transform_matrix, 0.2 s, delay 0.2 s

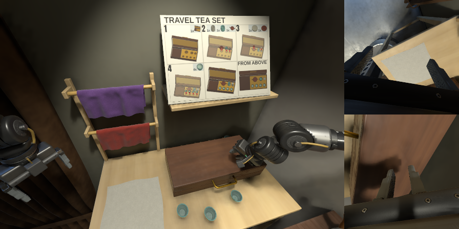R 448 -425 152, 56 -1 -83, 69 56 46, 28. L 445 317 263, 0 0 -100, 75 -66 0, 110. Base. Head -14 35. Camera 132 -22 681, 79 -20 -58, -25 -97 0
right matrix: -0.456 0.690 0.562 0.448 0.830 0.558 -0.010 -0.425 -0.321 0.462 -0.827 0.152; gripper: 0.028
left matrix: 0.660 0.752 0.002 0.445 0.752 -0.660 0.003 0.317 0.003 0.000 -1.000 0.263; gripper: 0.110
base: 0.000 0.000 0.000
head: -0.249 0.619

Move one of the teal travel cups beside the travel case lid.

right matrix: -0.589 0.561 0.581 0.480 0.678 0.735 -0.023 -0.434 -0.440 0.381 -0.813 0.147; gripper: 0.013
left matrix: 0.660 0.752 0.000 0.447 0.752 -0.660 0.005 0.317 0.004 -0.003 -1.000 0.262
